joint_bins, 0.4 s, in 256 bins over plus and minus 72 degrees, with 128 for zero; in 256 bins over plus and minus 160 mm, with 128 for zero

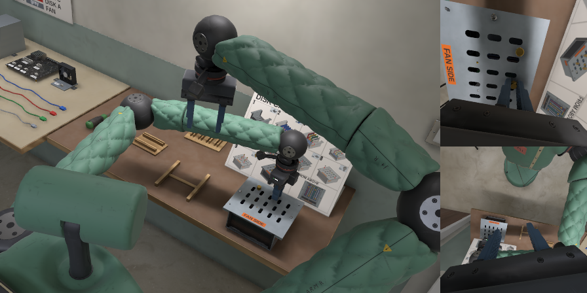R joints 150 31 -96 112 -34 95 -128, 430 -4 482, 0 0 -100, -47 88 0, 54. L joints 96 16 -86 94 96 -95 -13, 744 -122 96, 0 1 -100, 100 -2 0, 13. Torso joints 505. Base. Camera -243 -410 1034, 70 37 -61, 55 -82 13

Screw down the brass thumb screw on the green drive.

128 128 128 128 128 128 128 126 126 128 130 129 126 127 44 0 130 128 128 128
